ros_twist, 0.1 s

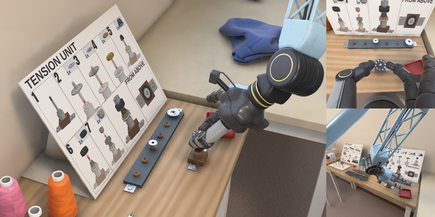R 609 -79 82, 63 -15 -77, -23 -97 0, 30, tips 0 -28 176, 30 114 166, 0 25 178, -30 114 165. Camera 532 808 778, 15 -80 -58, -98 -20 2

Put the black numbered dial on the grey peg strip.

twist: {linear: {x: 0.001, y: -0.001, z: 0.094}, angular: {x: 0.00, y: 0.00, z: 0.00}}
gripper: {position: 0.015}
thumb: {thumb_x: 0.000, thumb_y: 0.000, thumb_z: 0.000}
index: {index_x: 0.000, index_y: -0.012, index_z: 0.004}
middle: {middle_x: 0.000, middle_y: 0.000, middle_z: 0.000}
ring: {ring_x: 0.000, ring_y: -0.012, ring_z: 0.004}
